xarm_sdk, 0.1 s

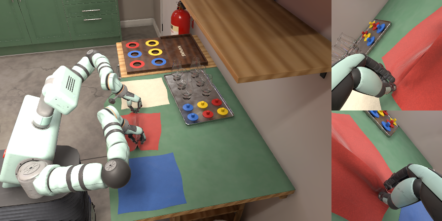R 531 -18 22, 2 0 -100, 100 0 2, 0, tips 14 37 102, 17 49 104, 4 48 104. L 539 179 35, 1 0 -100, -100 0 -1, 0, tips 12 -34 104, 18 -47 105, 3 -46 105. Base. Camera 521 -886 943, 12 75 -65, 99 -16 0
right.set_servo_cartesian([531.4, -17.7, 22.4, 179.0, 0.1, 90.0])
right.set_gripper_position(0)
right.move_thumb(13.5, 36.7, 101.8)
right.move_index(16.9, 49.3, 104.3)
right.move_middle(3.6, 48.1, 103.9)
left.set_servo_cartesian([539.5, 179.0, 34.8, -179.3, -0.3, -90.0])
left.set_gripper_position(0)
left.move_thumb(12.5, -34.0, 104.2)
left.move_index(18.0, -46.7, 105.4)
left.move_middle(3.4, -46.1, 105.4)
base.move(0.0, 0.0, 0.0)

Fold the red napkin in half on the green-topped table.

right.set_servo_cartesian([531.4, -18.0, 15.8, 179.1, 0.0, 90.0])
right.move_thumb(14.7, 44.8, 98.6)
right.move_index(16.7, 41.4, 101.3)
right.move_middle(3.8, 46.4, 102.9)
left.set_servo_cartesian([539.4, 178.9, 36.0, -179.2, -0.2, -90.0])
left.set_gripper_position(66)
left.move_thumb(12.4, -30.0, 104.3)
left.move_index(18.0, -48.1, 105.4)
left.move_middle(3.5, -49.0, 105.3)
